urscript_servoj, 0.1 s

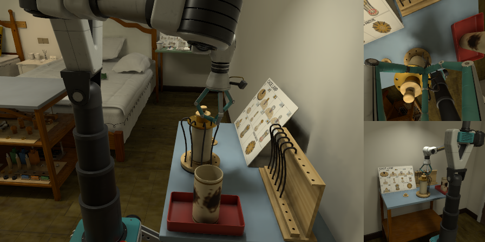R joints 85 27 -106 118 78 -77 -124, 450 -5 196, -2 -1 -100, -79 -61 2, 0, tips 0 -6 163, 4 5 166, -5 5 165. Torso joints 493. Base. Camera 338 -847 601, 0 91 -42, 100 2 2
servoj([1.4789, 0.4642, -1.8491, 2.0586, 1.3588, -1.3455, -2.1654])
rq_move(255)
set_thumb([0.000, -0.006, 0.163])
set_index([0.004, 0.005, 0.166])
set_middle([-0.005, 0.005, 0.165])
set_torso([0.493])
set_base([0.000, 0.000, 0.0000])

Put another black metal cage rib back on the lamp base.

servoj([1.4692, 0.4625, -1.8552, 2.0517, 1.3467, -1.3395, -2.1667])
rq_move(224)
set_thumb([0.000, 0.011, 0.151])
set_index([-0.018, -0.010, 0.147])
set_middle([0.018, -0.010, 0.147])
set_base([0.000, 0.000, 0.0001])
